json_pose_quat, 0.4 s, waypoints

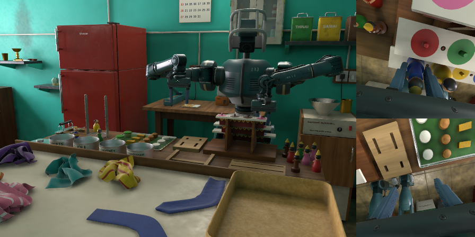R 343 -293 212, 0 0 -100, 0 -100 0, 75. L 368 135 123, 0 1 -100, 0 -100 -1, 34. Base. Camera 1826 223 475, -92 -32 -22, -33 94 1
{"right": {"position": [0.343, -0.293, 0.212], "rotation": [0.000, 1.000, -0.002, 0.001], "gripper": 0.075}, "left": {"position": [0.368, 0.135, 0.123], "rotation": [0.003, -1.000, -0.001, 0.001], "gripper": 0.034}, "base": [0.000, 0.000, 0.000]}

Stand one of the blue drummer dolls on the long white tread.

{"left": {"position": [0.368, 0.135, 0.117], "rotation": [0.003, -1.000, -0.001, -0.004], "gripper": 0.000}}
